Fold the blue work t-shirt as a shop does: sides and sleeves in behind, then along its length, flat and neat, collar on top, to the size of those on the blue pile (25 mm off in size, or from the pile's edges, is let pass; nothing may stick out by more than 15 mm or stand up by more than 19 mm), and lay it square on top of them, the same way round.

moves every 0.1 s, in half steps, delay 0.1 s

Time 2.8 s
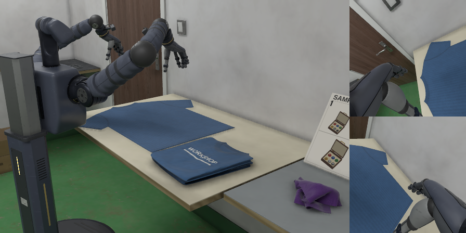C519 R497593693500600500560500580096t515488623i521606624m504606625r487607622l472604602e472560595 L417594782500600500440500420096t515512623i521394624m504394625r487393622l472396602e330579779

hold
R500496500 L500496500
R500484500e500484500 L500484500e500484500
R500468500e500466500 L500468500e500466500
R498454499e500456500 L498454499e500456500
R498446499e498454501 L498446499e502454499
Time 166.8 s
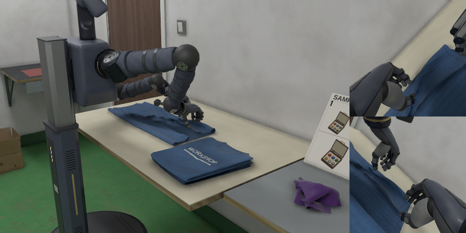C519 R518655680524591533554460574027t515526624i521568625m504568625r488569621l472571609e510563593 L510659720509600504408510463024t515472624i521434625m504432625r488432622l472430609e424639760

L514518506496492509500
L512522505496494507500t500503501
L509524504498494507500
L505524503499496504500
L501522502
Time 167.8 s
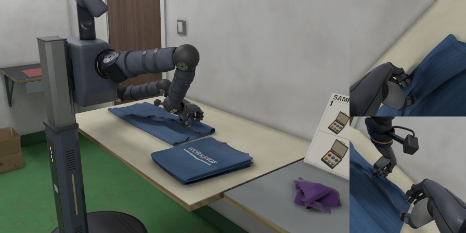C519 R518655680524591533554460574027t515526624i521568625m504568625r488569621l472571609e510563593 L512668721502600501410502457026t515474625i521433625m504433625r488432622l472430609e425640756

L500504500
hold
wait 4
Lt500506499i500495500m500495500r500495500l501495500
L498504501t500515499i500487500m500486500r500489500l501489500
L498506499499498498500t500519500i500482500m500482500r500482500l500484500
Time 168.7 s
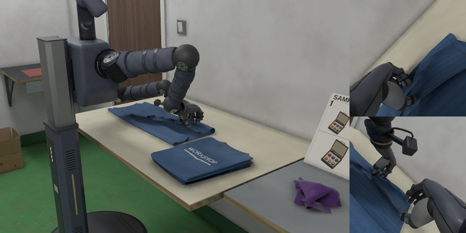C519 R518655680524591533554460574027t515526624i521568625m504568625r488569621l472571609e510563593 L512669721502600501410502457030t515476624i521431625m504431625r487430622l472428609e425640756

L498504499t500516500i500485500m500485500l500488500
L496502499t500512500i500489500m500491500
L496504499t500509500i500497500m500497500l501498500
L497504497l500498500
L495504497
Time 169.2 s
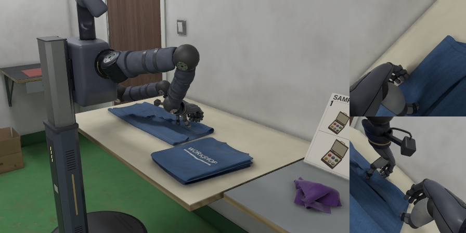C519 R518655680524591533554460574027t515526624i521568625m504568625r488569621l472571609e510563593 L512670721502600501410502456067t515494624i521412625m504413625r487413622l473413610e424640756

L495504497i500501500
Lt501501500
L497504497
L495504497t501500500l500499500
Lt501500500
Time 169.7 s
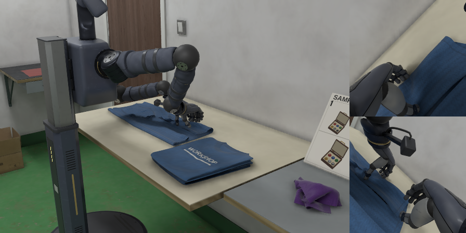C519 R518655680524591533554460574027t515526624i521568625m504568625r488569621l472571609e510563593 L511670720502600501410502456067t514496624i521414625m504413625r487413622l472411609e424641756

L498502499t501499500
L498504499
hold
Lt502499501
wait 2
L500504500
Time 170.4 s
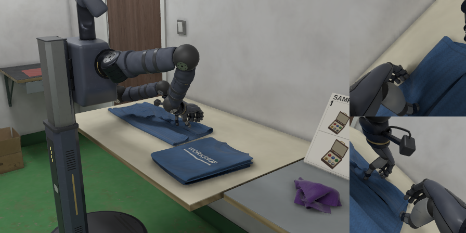C519 R518655680524591533554460574027t515526624i521568625m504568625r488569621l472571609e510563593 L510669720502600501410502457065t515493625i521414625m504413625r487413622l472411609e423641756

Lt502499500
Lt501497500i500503500m500501500r500506500l500506500
Lt501493500i500505500m500502500
Lt500492500i500505500m500503500
L504504501t500494500r500503500l500502499
L507504504i500502500m500503500r500503500l500503500
L508504506i500502500r500504500l500503500
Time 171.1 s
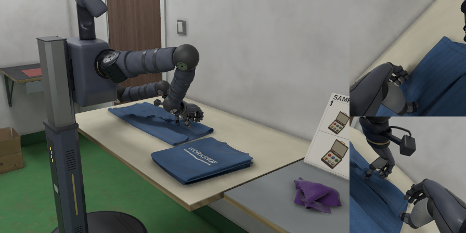C519 R518655679524591533554460574027t515526624i521568625m504568625r488569621l472571609e510563593 L511669720502600501410502457057t514489625i521419625m504416625r488420622l473418609e424641756

L508502506t501498500m500502500l500503500
L508502508m500502500r500503500
L510504508t500499500l500502500
L510504506t500499500r500502500
L508502506
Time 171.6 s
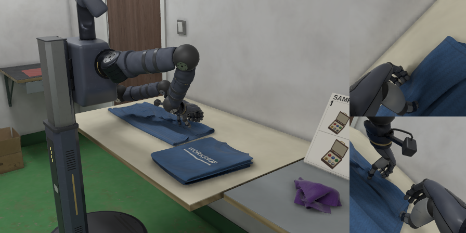C519 R518655679524591533554460574027t515526624i521568625m504568625r488569621l472571609e510563593 L513669722502600501410502457055t515489625i521420625m504419625r488424622l473422609e425640756

L508502506
L508504506
L505502505
hold
hold
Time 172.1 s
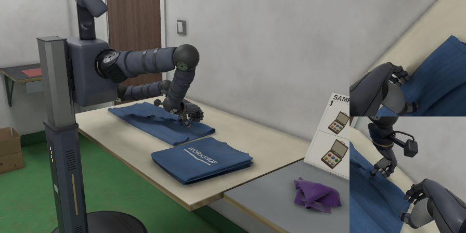C519 R518655679524591533554460574027t515526624i521568625m504568625r488569621l472571609e510563593 L515669723502600501410502456055t515490624i521420625m504419625r488425622l472423609e425639756

hold
hold
L501492502t500497500i500501500m500501500
L500482500t501491500i500504500m500502500
L500476500t501486499i500507500m500504500l500501500
L496474501t501486498i500508499m500505499r500502500l500502500
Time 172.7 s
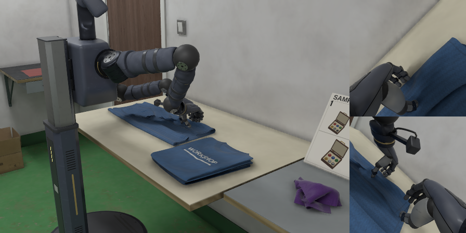C519 R518655680524591533554460574027t515526624i521568625m504568625r488569621l472571609e510563593 L515666723502600501410502456045t516482624i521424625m504421625r488425622l472423609e426639756

L489472505501502498500t499503500i500497500m500499500r500495500l500495500
L484476509m500498500
hold
Lt500504500
hold
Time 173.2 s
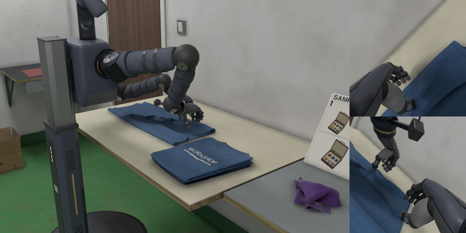C519 R518655680524591533554460574027t515526624i521568625m504568625r488569621l472571609e510563593 L512662724503600501410504457049t515485624i521421625m504421625r488420622l472418609e425638758

L498500501
L484494511
L469490523
L458490528501500498500
L455494527
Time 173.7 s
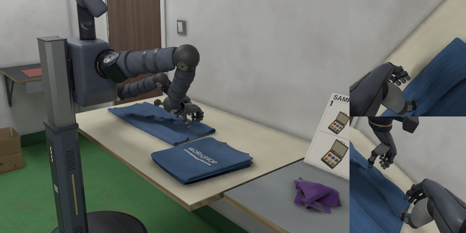C519 R518655680524591533554460574027t515526624i521568625m504568625r488569621l472571609e510563593 L507660728504600502410505457050t515485624i521421625m504421625r488420622l472418609e421640762

L450500530500498500500
L444506532
L446510529500500500500
L455512525e455504531
L469518517
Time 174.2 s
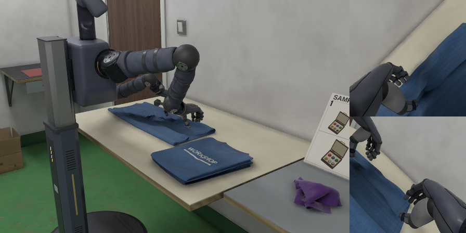C519 R518655680524591533554460574027t515526624i521568625m504568625r488569621l472571609e510563593 L493662736505600502410505457050t515485624i521421625m504421625r488420622l472418609e408643770

L482524509
L491524505
L494522502
L496520501
L498514501
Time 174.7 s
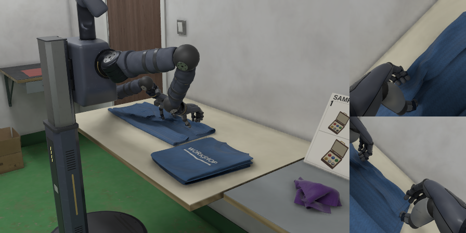C519 R518655680524591533554460574027t515526624i521568625m504568625r488569621l472571609e510563593 L490668737505600502410505457050t515485624i521421625m504421625r488420622l472418609e402644771

L500508500
L502506499
hold
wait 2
L500502500t500506500i500494500m500494500r500494500l500495500
L502504501499500502500t500514500i500486500m500486500r500486500l500487498
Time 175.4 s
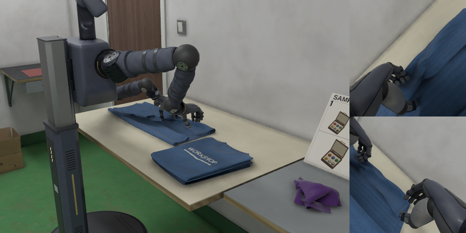C519 R518655680524591533554460574027t515526624i521568625m504568625r488569621l472571609e510563593 L490669737505600502410505457050t515486624i521421625m504421625r488420622l472418609e402645771

L505504503499500504500t500514500
L505504505t500513500i500490500m500490500
L505504503t501509500i500495500m500494500
L505502503t501507499m500495500
L505504503i500498500
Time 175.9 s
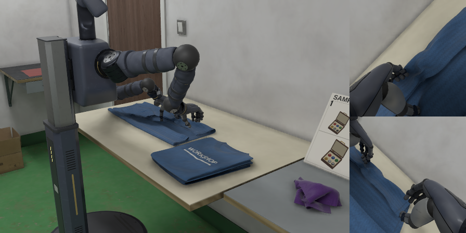C519 R518655680524591533554460574027t515526624i521568625m504568625r488569621l472571609e510563593 L491670738503600502410503457080t515501625i521406625m504406625r487406622l473406608e403644771

L507504502t501500500i501500500m500500501r500504500l500502501
L507504502t500492501i500504500m500503500r500505500l500503501
L505504505t500486501i500507500m500505500l500503501
L505504505t500487501r500503500l500502501
L505504505m500503500r500503500l500503501
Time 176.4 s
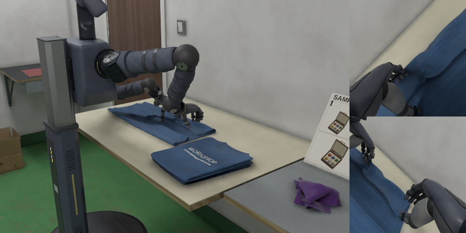C519 R518655679524591533554460574027t515526624i521568625m504568625r488569621l472571609e510563593 L493670739503600502410503457073t515497625i521410625m504409625r488411622l473409609e404644771

L505504503t501495500i500503500m500503500r500505500l500504501
L505504505t501498500l500505500
L505504505t501499500m500502500r500504500
L505502505i500501500m500502500r500503500l500502500
Lt500499500l500501500
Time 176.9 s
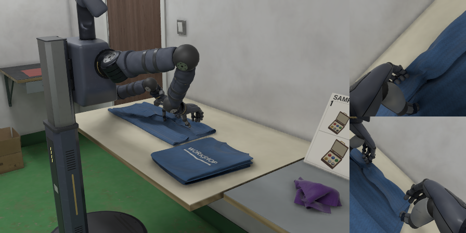C519 R518655679524591533554460574027t515526624i521568625m504568625r488569621l472571609e510563593 L494670739502600502410503457066t515494625i521413625m504413625r488417622l473415609e405643771

hold
L501504502r500501500l500501500
Lt500499500
Lt500499500
L501500502
L501490502
L501480502
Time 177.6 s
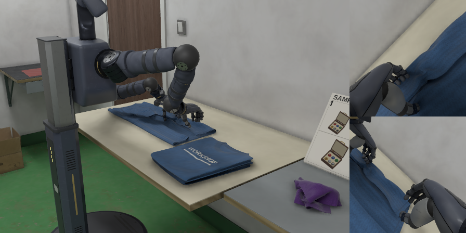C519 R518655680524591533554460574027t515526624i521568625m504568625r488569621l472571609e510563593 L494669740502600502410503457065t515494625i521414625m504414625r488419622l473416609e405643771

L500474500r500501500l500501500
L500474500500502500500t500505500i500494500m500494501r500489500l500491499
L502472499500512500500t500506500i500493500m500493501r500487500
L504472501498520501500
L509474502498522501500l500496498
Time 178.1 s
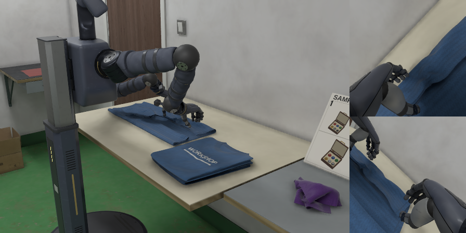C519 R518655679524591533554460574027t515526624i521568625m504568625r488569621l472571609e510563593 L495662740503600501407503464076t515498625i521408625m504408626r488407622l473409608e407641774

L509482502500524500500r500499500
L509490502500528500500
L509498502500532500500
L511500501500534500500
L510500499498534501500
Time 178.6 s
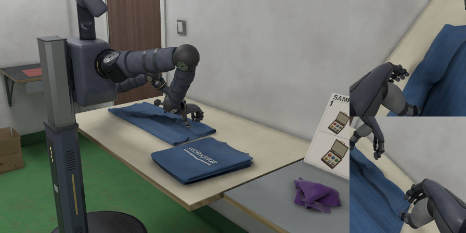C519 R518655680524591533554460574027t515526624i521568625m504568625r488569621l472571609e510563593 L498659740502600500400502492078t515500625i521407625m504407626r488406622l473408608e407636779

L510500499498534501500
L511500501500534500500
L513500501499534498500
L512502499500534500500
L510502499500534500500
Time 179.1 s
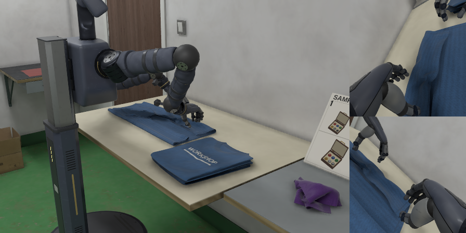C519 R518655680524591533554460574027t515526624i521568625m504568625r488569621l472571609e510563593 L501659740502600499403502525078t515500625i521407625m504407626r488406622l473408608e408632783

L510502499500534500500
L511500501500534500500e514478513
L510500499500534500500
L508502500500532500500
L508502498498534501500
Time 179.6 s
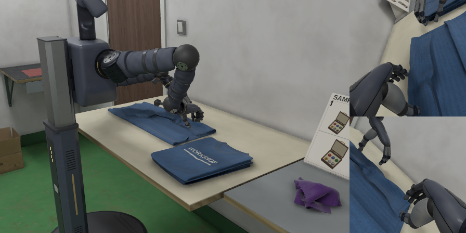C519 R518655680524591533554460574027t515526624i521568625m504568625r488569621l472571609e510563593 L504660740502600499416502554078t515500625i521407625m504407626r488406622l473408608e412627785

L506502498500534500500
L504502501500534500500
L504504501500534500500
L502504499500530500500
L500508500500520500500
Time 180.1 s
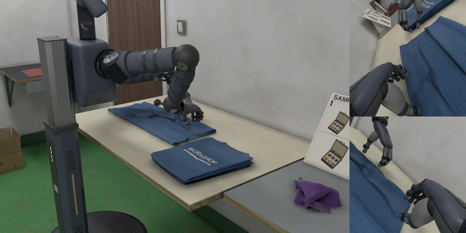C519 R518655680524591533554460574027t515526624i521568625m504568625r488569621l472571609e510563593 L505661740501600498437502578078t515500625i521407625m504407626r488406622l473408608e417624784

L500510500500512500500
L500508500
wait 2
L498500501
hold
R498498501
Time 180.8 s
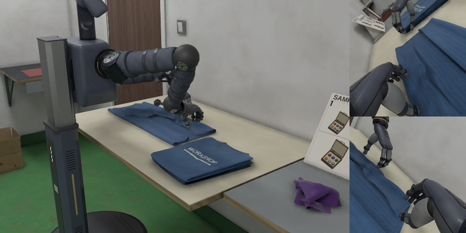C519 R518655680524591533554460574027t515526624i521568625m504568625r488569621l472571609e510563593 L505662740501600498442502581078t515500625i521407625m504407626r488406622l473408608e418624783

R498496501502498501500
R496492499505494505500
R492490500508494506500
R487490499508492506500e478510465
R484490502508490508500e472518458
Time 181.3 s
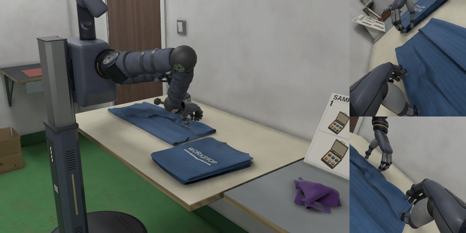C519 R516653680518591538552458574027t515526624i521568625m504568625r488569621l472571609e506564587 L505662740501600498442502581078t515500625i521407625m504407626r488406622l473408608e418624783

R480488503509488510500e468522457
R474490505511484509500e468526459
R467490509511480511500e466534460
R458492514510478514500e464546460
R451494518510476514500e463556464
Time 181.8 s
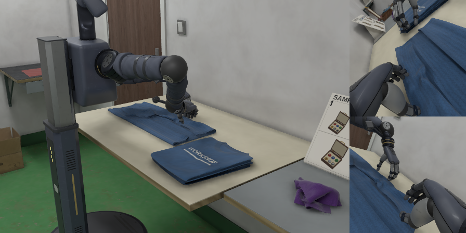C519 R507651682502587548544456578027t515526624i521568625m504568625r488569621l472571609e497573575 L505662740501600498442502581078t515500625i521407625m504407626r488406622l473408608e418624783

R444496522509474512500e469566471
R439500527508470512500e469574479
R434502531505466511500e476582488
R431502535504462507500e486584502
R428504538502460506500e494588514
